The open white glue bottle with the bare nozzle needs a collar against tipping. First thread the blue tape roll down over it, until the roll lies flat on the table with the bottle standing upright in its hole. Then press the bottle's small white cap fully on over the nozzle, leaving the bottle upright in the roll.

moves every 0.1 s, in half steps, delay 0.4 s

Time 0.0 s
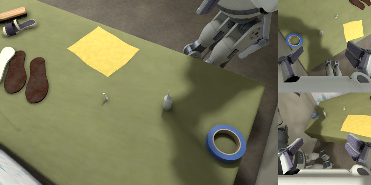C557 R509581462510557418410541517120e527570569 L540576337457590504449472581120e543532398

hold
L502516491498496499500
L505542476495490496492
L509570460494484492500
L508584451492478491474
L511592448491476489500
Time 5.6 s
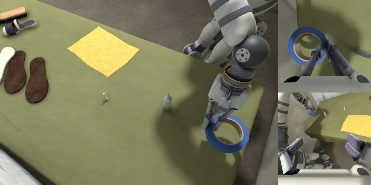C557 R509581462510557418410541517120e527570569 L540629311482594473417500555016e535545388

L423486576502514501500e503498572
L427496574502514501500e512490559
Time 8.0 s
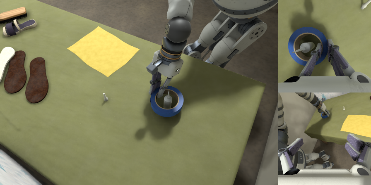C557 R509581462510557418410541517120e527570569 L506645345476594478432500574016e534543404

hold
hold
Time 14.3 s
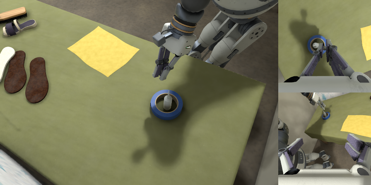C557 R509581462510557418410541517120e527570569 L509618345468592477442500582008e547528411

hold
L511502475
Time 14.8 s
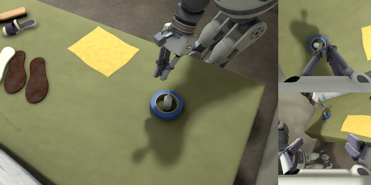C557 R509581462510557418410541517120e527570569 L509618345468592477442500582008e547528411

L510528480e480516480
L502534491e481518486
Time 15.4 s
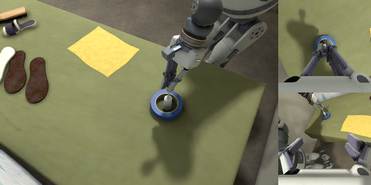C557 R509580462510557418410541517120e527570569 L514623335468592477442500582008e545530401

L499510502503500503500e494506495
L497504503505500504500
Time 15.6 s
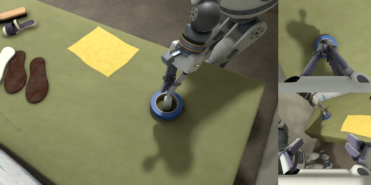C557 R509581462510557418410541517120e527570569 L514627335468592477442500582008e543532399

L497504500502500504500
L498506499496500502500
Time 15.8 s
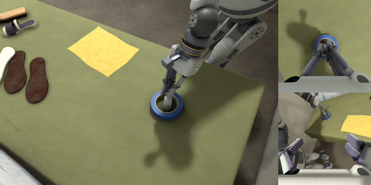C557 R509581462510557418410541517120e527570569 L514630335468592477442500582008e542533399

L500506497493500499500
L501506498494500495500
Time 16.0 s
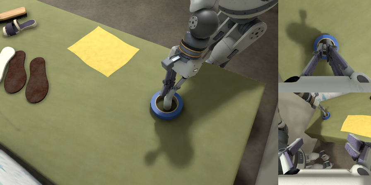C557 R509580462510557418410541517120e527570569 L514630335467592478442499582008e542533399

L501506498498500493500
L503506500502500491500
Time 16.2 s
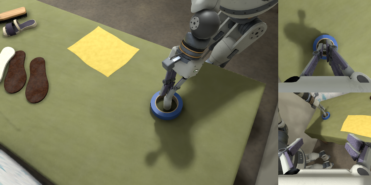C557 R509581462510557418410541517120e527570569 L513630335466591478442498582008e542533399

L503506500507500495500
L502506501508500499500
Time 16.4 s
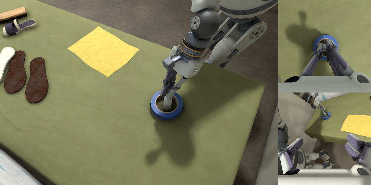C557 R509581462510557418410541517120e527570569 L514630335466591476442501582008e542533400

L500506503507500504500
L499508502503500505500
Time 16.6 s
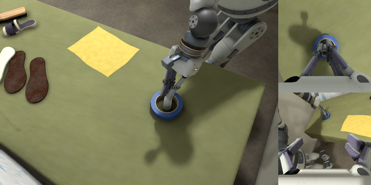C557 R509581462510557418410541517120e527570569 L514630335468592475442502582008e541534401

L500510503499500502500
L502514504496500499500
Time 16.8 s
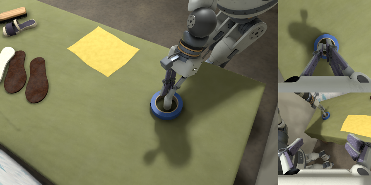C557 R509581462510557418410541517120e527570569 L514630335469592477442501582008e541534400

L500514503497500497500
hold
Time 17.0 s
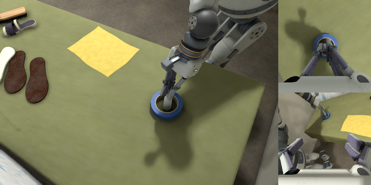C557 R509581462510557418410541517120e527570569 L514630335467592479442498582008e542533398

hold
L500514503
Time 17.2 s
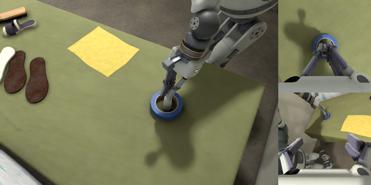C557 R509580462510557418410541517120e527570569 L514630335467592478442499582008e542533399

hold
hold
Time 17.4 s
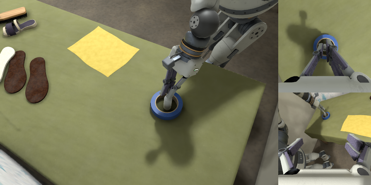C557 R509581463510557418410541517120e527570569 L514630336467591476442500582008e542533399

L500500500
L500496497
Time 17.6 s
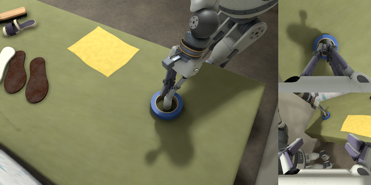C557 R509581462510557418410541517120e527570569 L514631336468592477442500582008e541534399

L498496499504500501500
L496496502506500502500
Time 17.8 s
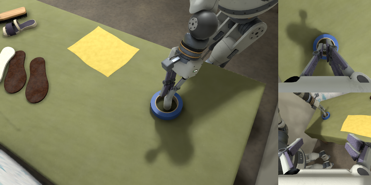C557 R509581462510557418410541517120e527570569 L514631336467592477442500582008e541534399

L500498503504500498500
L504500501501500493500
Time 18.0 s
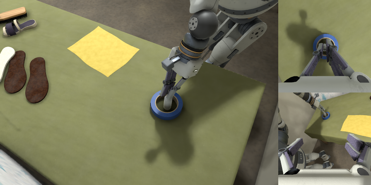C557 R509581462510557418410541517120e527570569 L514631336468592477442500582008e541534399

L505500497495500493500
L502500494493500496500
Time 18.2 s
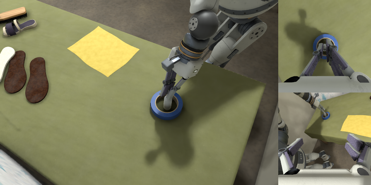C557 R509580462510557418410541517120e527570569 L514631336467592479442498582008e542534398

L498502496490500502500
L497502497492500506500
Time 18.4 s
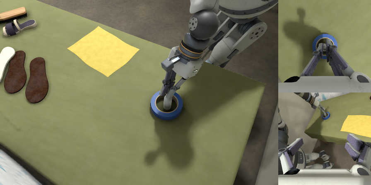C557 R509580462510557418410541517120e527570569 L514630336469593480442499582008e541534399

L496500499498500509500
L496500502505500510500
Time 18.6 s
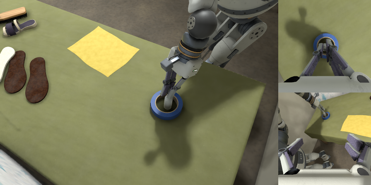C557 R509580462510557418410541517120e527570569 L514630335470593477442502582008e541535400

L496502505509500505500e498504493
L500502506508500499500
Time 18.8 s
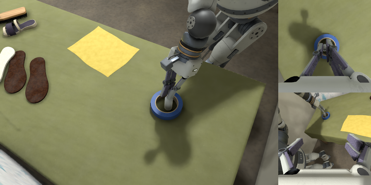C557 R509581462510557418410541517120e527570569 L514631335469591474442503582008e541534400

L500504503504500495500
L498506499497500495500
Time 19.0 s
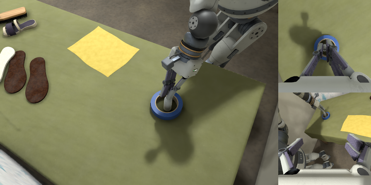C557 R509580462510557418410541517120e527570569 L513631335466591475442500582008e542533399

hold
hold
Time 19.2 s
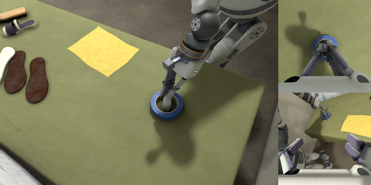C557 R509581462510557418410541517120e527570569 L513631336465591478442497582008e541534399

hold
L501514498
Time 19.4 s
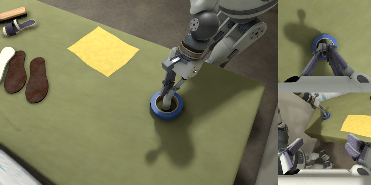C557 R509580462510557418410541517120e527570569 L513631335467592478442499582008e541535399

L503522500
L503524500
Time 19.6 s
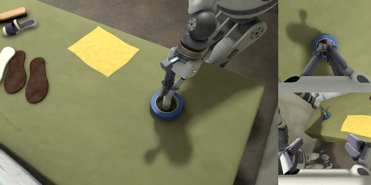C557 R509581462510557418410541517120e527570569 L513631336467592477442500582008e540535400

L503520500
L503504500
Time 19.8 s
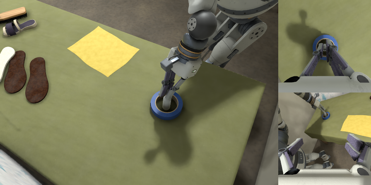C557 R509580462510557418410541517120e527570569 L513631335467592477442500582008e540535400

L503488500
L502482501
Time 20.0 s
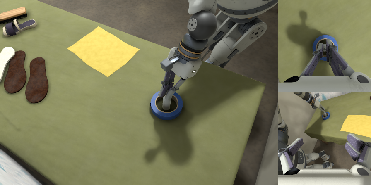C557 R509581463510556418410541517120e527570569 L513631335466591476442500582008e540535399

L502486504
L500502503
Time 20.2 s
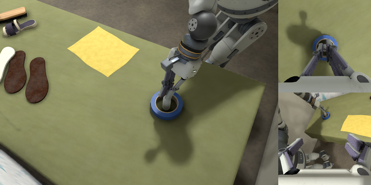C557 R509581462510557418410541517120e527570569 L513631336467591477442500582008e540535400

L500512500
L500512500
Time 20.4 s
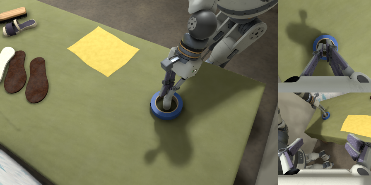C557 R509581462510557418410541517120e527570569 L513629336468592477442500582008e541534401

L500510500
hold
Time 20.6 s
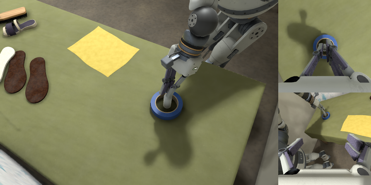C557 R509580462510557418410541517120e527570569 L513629336468592477442500582008e541534401

hold
hold
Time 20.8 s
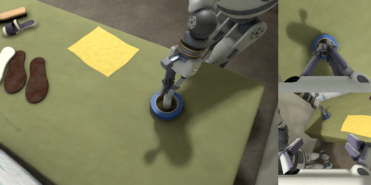C557 R509580462510557418410541517120e527570569 L513631336468592477442500582008e541535401

L500500500500500500518
hold
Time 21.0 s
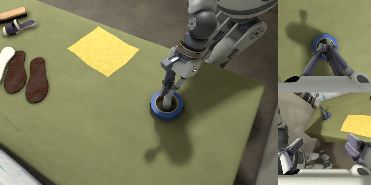C557 R509580462510557418410541517120e527570569 L513631336468592477442500582008e540535400

hold
hold
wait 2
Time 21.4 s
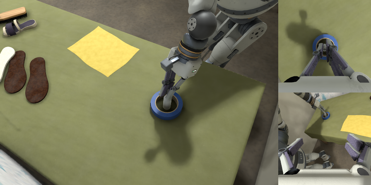C557 R509581462510557418410541517120e527570569 L513631336468592477442500582008e540535400

L500488500500500500505
L500464500
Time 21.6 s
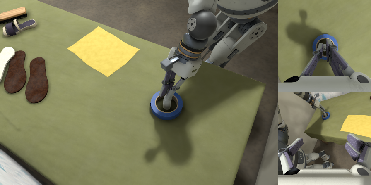C557 R509581462510557418410541517120e527570569 L513631336468592477442500582023e540535400

L500440500500500500504
L500426500
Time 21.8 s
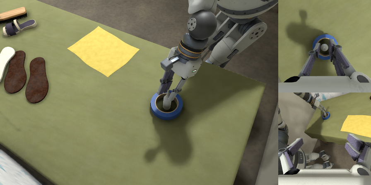C557 R509581462510557418410541517120e527570569 L513631336468592477442500582026e540535400

L500428500501500498505
L500434500
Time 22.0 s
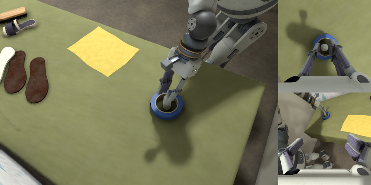C557 R509581462510557418410541517120e527570569 L513630336468592477442500582031e541534402

L500442500500500500504
L500452500
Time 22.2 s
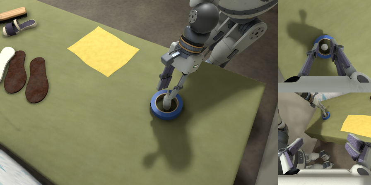C557 R509581462510557418410541517120e527570569 L513623336468592477442500582035e543532405

L500466500
hold
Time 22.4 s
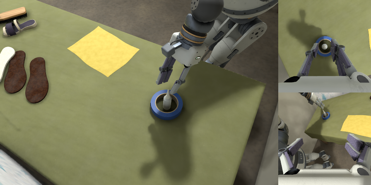C557 R509581462510557418410541517120e527570569 L513615336468592477442500582040e545530408

hold
hold
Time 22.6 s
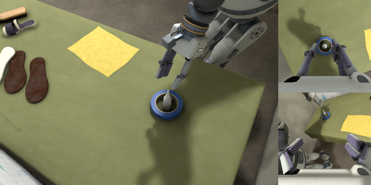C557 R509581462510557418410541517120e527570569 L513610336468592477442500582045e546529410

hold
hold
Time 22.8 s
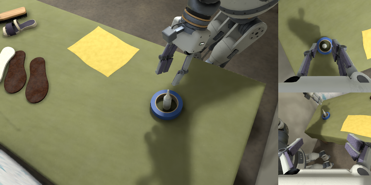C557 R509581462510557418410541517120e527570569 L513606336468592477442500582045e546529411

hold
hold
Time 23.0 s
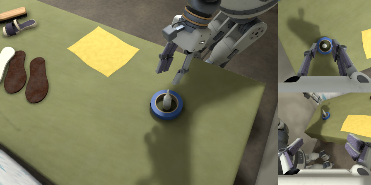C557 R509581462510557418410541517120e527570569 L513606336468592477442500582045e546529411

hold
hold
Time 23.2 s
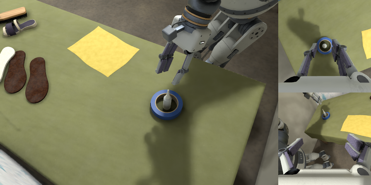C557 R509581462510557418410541517120e527570569 L513606336468592477442500582045e546529411

hold
hold
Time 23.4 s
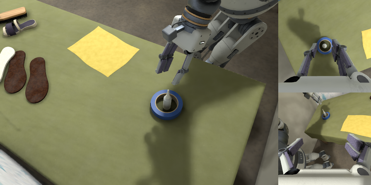C557 R509581462510557418410541517120e527570569 L513607336468592477442500582045e546529411

hold
hold
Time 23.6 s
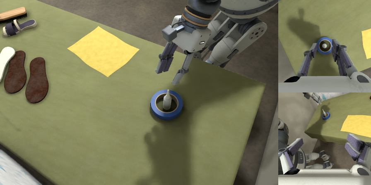C557 R509581462510557418410541517120e527570569 L513607336468592477442500582045e546529411

done
